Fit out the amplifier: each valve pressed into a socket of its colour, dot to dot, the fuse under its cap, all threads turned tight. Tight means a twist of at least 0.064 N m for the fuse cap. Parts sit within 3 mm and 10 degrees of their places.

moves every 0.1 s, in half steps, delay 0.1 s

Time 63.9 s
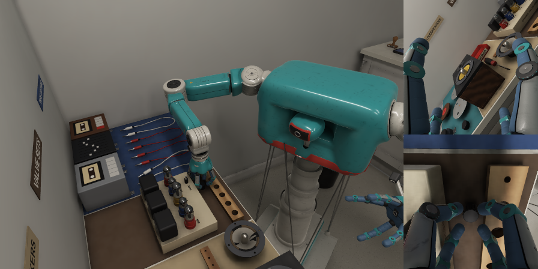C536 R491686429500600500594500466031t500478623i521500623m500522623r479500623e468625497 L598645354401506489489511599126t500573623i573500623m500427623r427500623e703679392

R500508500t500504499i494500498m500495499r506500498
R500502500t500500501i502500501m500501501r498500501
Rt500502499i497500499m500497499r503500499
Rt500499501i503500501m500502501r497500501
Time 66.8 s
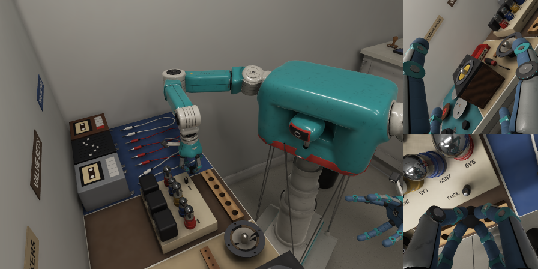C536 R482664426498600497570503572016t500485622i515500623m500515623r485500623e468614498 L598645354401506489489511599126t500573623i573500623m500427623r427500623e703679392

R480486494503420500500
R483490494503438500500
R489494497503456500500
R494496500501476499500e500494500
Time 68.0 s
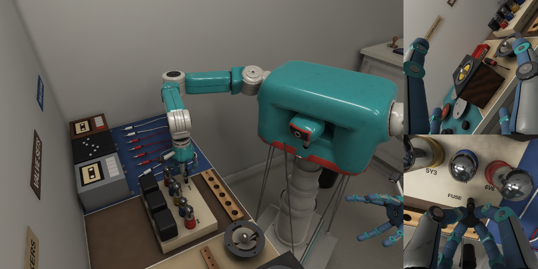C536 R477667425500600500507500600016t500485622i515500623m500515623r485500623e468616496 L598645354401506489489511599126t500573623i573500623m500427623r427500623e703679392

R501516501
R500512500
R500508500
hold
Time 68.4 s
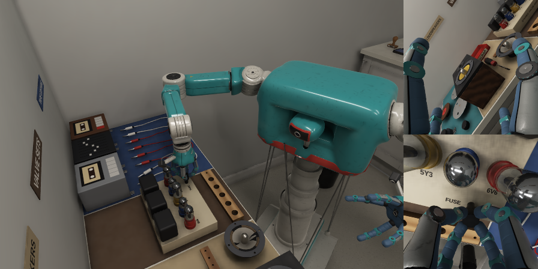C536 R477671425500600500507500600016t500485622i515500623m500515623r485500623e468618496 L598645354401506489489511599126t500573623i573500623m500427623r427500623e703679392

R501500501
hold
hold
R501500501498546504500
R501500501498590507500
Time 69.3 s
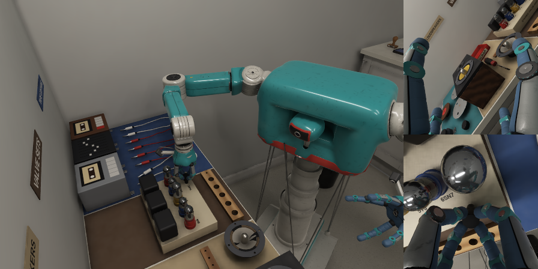C536 R477672425495600500579504561016t500485622i515500623m500515622r485500622e468618496 L598645354401506489489511599126t500573623i573500623m500427623r427500623e703679392

R501500501496610498500
R501500501497606500500
R501500501497608500500i486499493r514499493
R501500501496608498500i486499493r514499493
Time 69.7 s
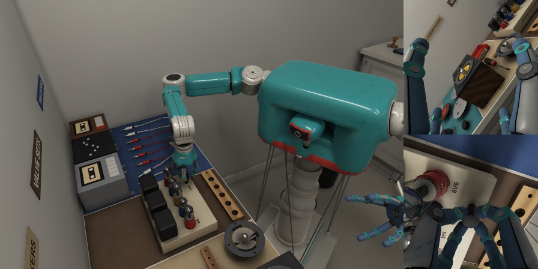C536 R477672425495600500596504474016t500485622i515500623m500515622r485500622e468619496 L598645354401506489489511599126t500573623i573500623m500427623r427500623e703679392

R501500501496608498500i486499493m499487493r514499493
R501500501497608500500i487499493m499487493r514499493
R501500501497608500500i487499493m499487493r514499493e500500500
R501500501496610498500i487499493m499487494r514499493
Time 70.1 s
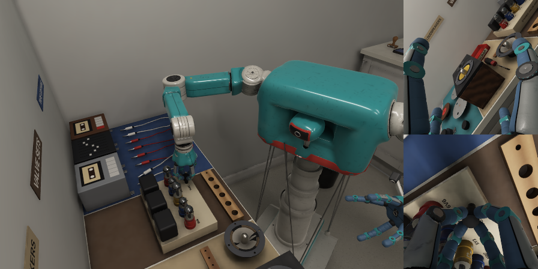C536 R477672425496600500556502417016t500485622i515500622m500515622r485500622e468620496 L598645354401506489489511599126t500573623i573500623m500427623r427500623e703679392

R501500501496610498500i487498494m499487494r514499493
R501500501497608500500i487498494m499487494r514498493
R501500501497608500500i487498493m499487493r514498493
R501500501494608500500i487498493m499487493r514498493
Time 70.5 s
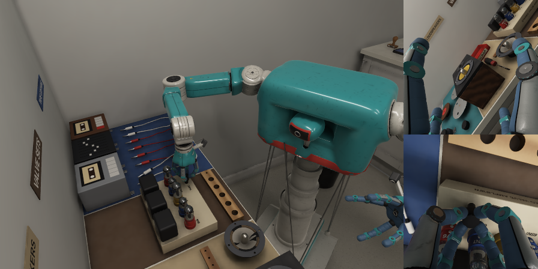C536 R477672425496600500477499403016t500485622i515500622m500515622r485500622e468620496 L598645354401506489489511599126t500573623i573500623m500427623r427500623e703679393

R500500500494606500500i487498493m499487493r514498493e500500500
R500500500496606498500i487498494m499487494r514498493
R500500500497608500500i487498494m499487494r514498493
R500500500497608500500i487498494m499487494r514498493
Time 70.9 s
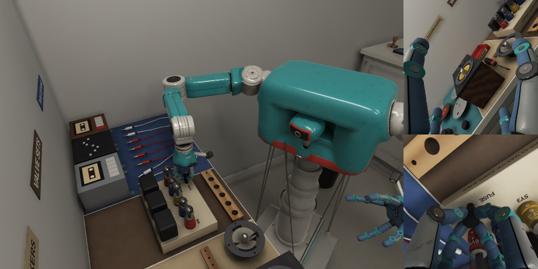C536 R477672425496600500414496450016t500486622i515500622m500515622r485500622e468621496 L598645354401506489489511599126t500573623i573500623m500427623r427500623e703679392

R500500500494608500500i487498493m499487493r514498493
R500500500494608500500i487498493m499487493r514498493
R500500500496606498500i487498493m499487493r514498493e500500500
R500500500497606500500i487498494m499487494r514498493
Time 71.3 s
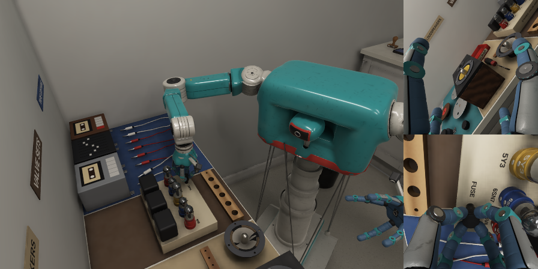C536 R477672425496600499404496529016t500485622i515500622m500515622r485500622e468622496 L598645354401506489489511599126t500573623i573500623m500427623r427500623e703679392

R500500500497608500500i487498494m499487494r514498493
R500500500497600500500i487498494m499487494r514498493
R500500500497562500500i486498493m499487493r514498493
Ri486498493m499487493r514498493
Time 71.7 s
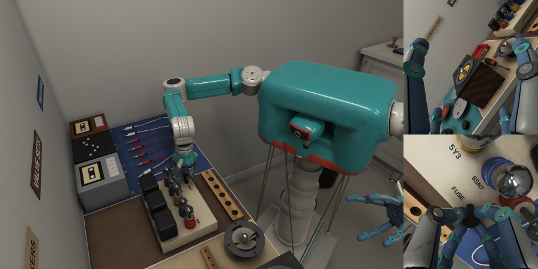C536 R477672425496600500450498586016t500485622i515500622m500515622r485500622e468623496 L598645354401506489489511599126t500573623i573500623m500427623r427500623e703679392

Ri486498493m499487493r514498493
Ri486498493m499487494r514498493
Rt500507496i490499495m499490495r511499495
R500498503t500502499i496499499m500497499r504499499
R500496503t500499500i501500500m500501500r499500500
R501488501500490500500t500498500i502500500m500502500r498500500
R501478501501474501500t500497500i503500500m500503500r497500500
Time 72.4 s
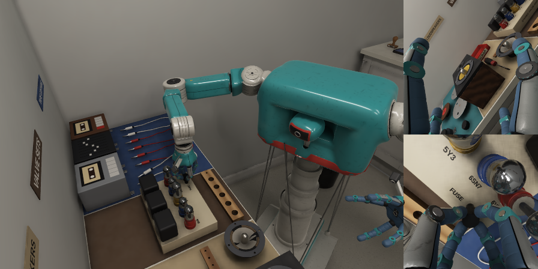C536 R477672425496600500453498588018t500484623i516500623m500516623r484500623e468623496 L598645354401506489489511599126t500573623i573500623m500427623r427500623e703679392

R501472501501442501500t500497500i503500500m500504500r496500500
R500472500503410500500t500497500i503500500r496500500
R499482501503398500500t500497500i503500500
R500492500503396500500m500502500r498500500e500490500
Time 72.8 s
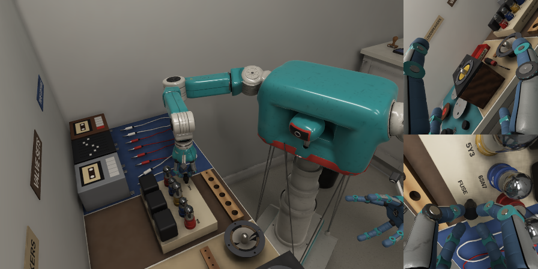C536 R477667425496600500421497561026t500480623i519500623m500520623r480500623e468621496 L598645354401506489489511599126t500573623i573500623m500427623r427500623e703679392

R501498501504394502500i502500500r498500500e500492500
R500498500504394502500
R501498501506394500500
R501498501506394500500
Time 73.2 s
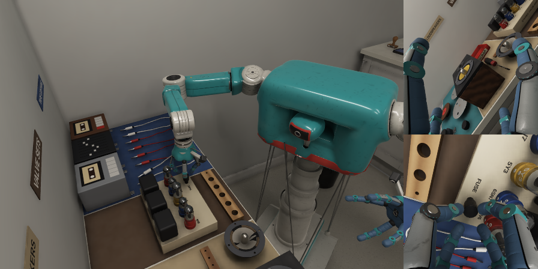C536 R477667425496600500403496476029t500479623i522500623m500522623r478500623e468619496 L598645354401506489489511599126t500573623i573500623m500427623r427500623e703679393

R501498501503394500500
R500498500503392500500
R499498501504394502500
R500498500504396502500e500492497
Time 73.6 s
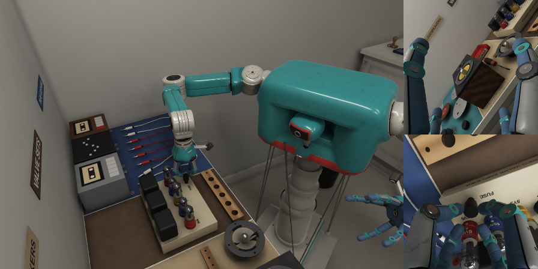C536 R477667425496600500442497418029t500479623i522500623m500522623r478500623e468619496 L598645354401506489489511599126t500573623i573500623m500427623r427500623e703679393

R501498501504396499500
R501496501504394499500
R501496501504394502500
R501500501504394502500
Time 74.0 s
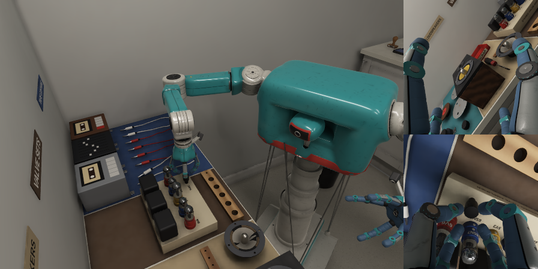C536 R477667425496600500518501402029t500479623i522500623m500522623r478500623e468618496 L598645354401506489489511599126t500573623i573500623m500427623r427500623e703679393

R501518499503394500500
R500532500503402500500
R501522501503438500500
R501506501500478500500
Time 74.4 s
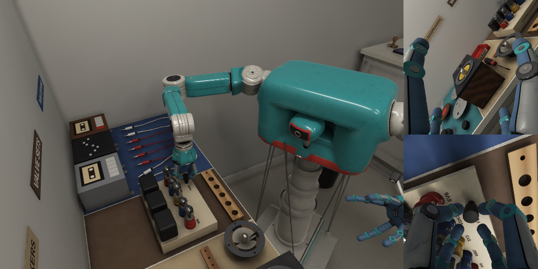C536 R477671425496600500583503444029t500479623i522500623m500522623r478500623e468620496 L598645354401506489489511599126t500573623i573500623m500427623r427500623e703679393

hold
hold
R500500500t500503500i496500500m500497500r504500500
R501502501t500504500i495500500m500496500
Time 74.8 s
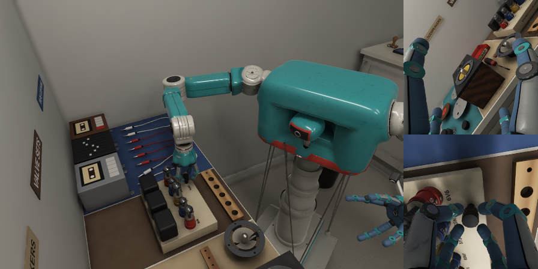C536 R477672425496600499588503452029t500479623i522500623m500522623r478500623e468621497 L598645354401506489489511599126t500573623i573500623m500427623r427500623e703679393

Ri495500500r504500500
R500498500500502500500t500504500i495500500m500496500r505500500
R500498500500512500500t500504500i495500500m500496500
R501498501500528500500i495500500m500496500r505500500
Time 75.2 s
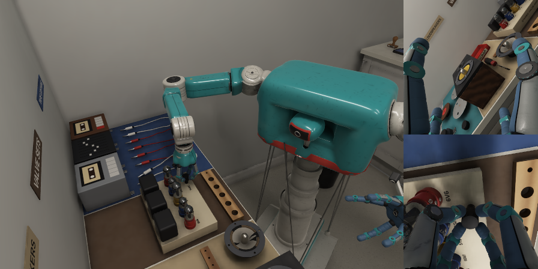C536 R477673425496600500587503452022t500483623i517500623m500518623r482500623e468621497 L598645354401506489489511599126t500573623i573500623m500427623r427500623e703679393

R501498501497560500500t500499500i499500500m500498500r501500500e500496500
R501498501497588500500t500504498i493500496m500494497r507500496
R500498500497602500500t500509495i486500492m500488493r514500492
R500498500497606500500t500513493i482500489m500483490r519500489
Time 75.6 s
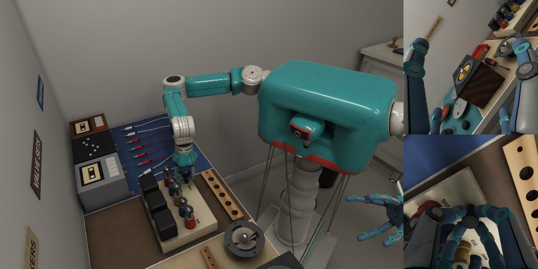C536 R477673425496600500551502414018t500484623i515500623m500516623r484500623e468621496 L598645354401506489489511599126t500573623i573500623m500427623r427500623e703679393

R501496501494606500500t500511494m500484491
R501496501494606500500i483500491r517500491
R499496501497604500500
R499496501497606500500t500510495e500498497
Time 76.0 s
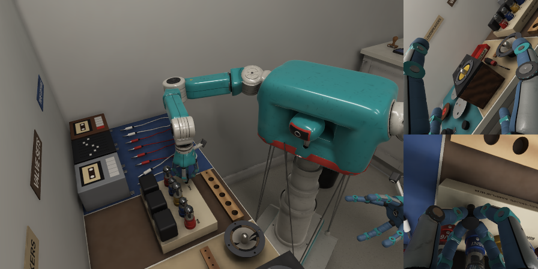C536 R477673425496600500473499404016t500485622i514500622m500515622r485500622e468623496 L598645354401506489489511599126t500573623i573500623m500427623r427500623e703679393

R500496503494606500500
R500496503494606500500
R500496503497604500500
R500496503497606500500
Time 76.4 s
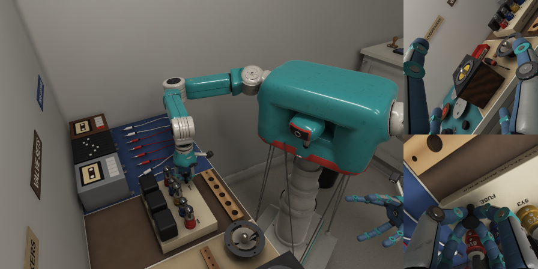C536 R477673425496600500412496453016t500485622i514500623m500515622r485500622e468623496 L598645354401506489489511599126t500573623i573500623m500427623r427500623e703679393

R500496503497606500500
R500496503496604501500
R501496501496606501500e500500503
R501496501494606500500
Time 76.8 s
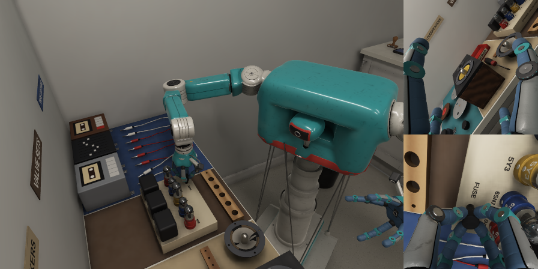C536 R477673425496600500402496520016t500485622i514500623m500515622r485500622e468625496 L598645354401506489489511599126t500573623i573500623m500427623r427500623e703679393

R500496503496606498500
R501496501497600500500
R501496501499560501500
R501496501499520501500
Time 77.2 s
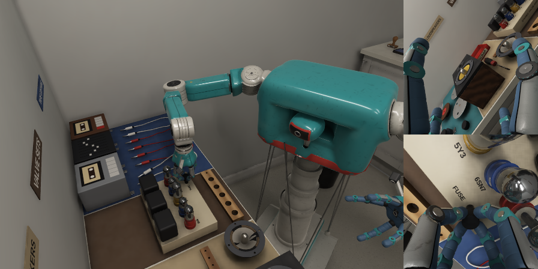C536 R477673425496600500445498584016t500485622i514500623m500515622r485500622e468625496 L598645354401506489489511599126t500573623i573500623m500427623r427500623e703679393

hold
R501496501500500500500
Rt500508496i486500493m500488494r513500494
R501494501t500503499i495500498m500496498r504500498
R501492501500498500500t500499500i501500500m500501500r499500500
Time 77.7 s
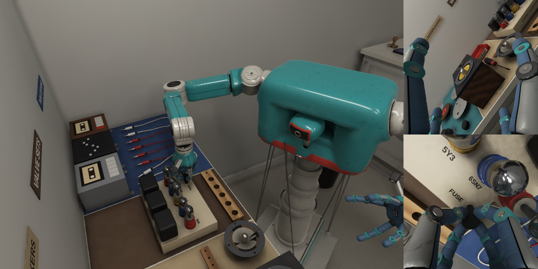C536 R477673425496600500453498588016t500485622i515500623m500515622r485500622e468626496 L598645354401506489489511599126t500573623i573500623m500427623r427500623e703679393

R501484501500490500500t500498500i502500500m500502500r498500500
R501474501500476500500t500497500i503500500m500503500r497500500
R501470501501444501500t500497499i503500499m500503499r497500499
R500474503504412502500t500497500i505500500m500503500r497500500
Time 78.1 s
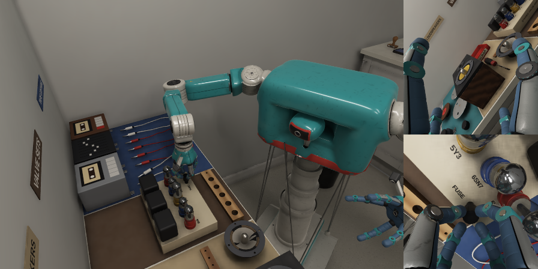C536 R477670425496600499441498581022t500482622i517500623m500518622r482500623e468624496 L598645354401506489489511599126t500573623i573500623m500427623r427500623e703679393

R500484500504398502500t500497501i504500500m500503501r497500501
R500494500504396499500t500498501m500503501e499488501
R501498501504394499500r498500501
R501496501504396502500t500499500i501500500
